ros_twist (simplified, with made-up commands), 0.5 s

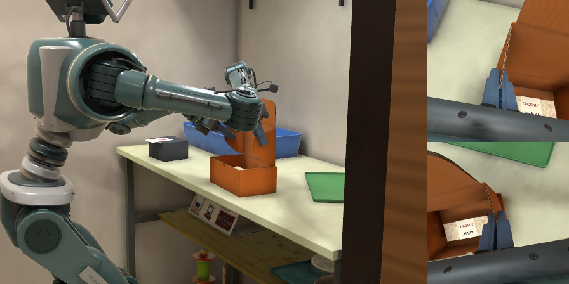R 532 -65 901, 39 1 -92, 2 -100 0, 1. L 524 126 884, 82 -1 -57, -2 -100 0, 1. Base. Camera -309 -1651 1231, 39 90 -18, 92 -40 0

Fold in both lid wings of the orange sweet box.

right_twist: {linear: {x: -0.040, y: 0.002, z: -0.033}, angular: {x: 0.01, y: -0.57, z: -0.07}}
right_gripper: {position: 0.003}
left_twist: {linear: {x: -0.030, y: -0.003, z: -0.034}, angular: {x: -0.01, y: -0.58, z: 0.06}}
left_gripper: {position: 0.003}
cmd_vel: {linear: {x: 0.000, y: 0.000}, angular: {z: 0.000}}
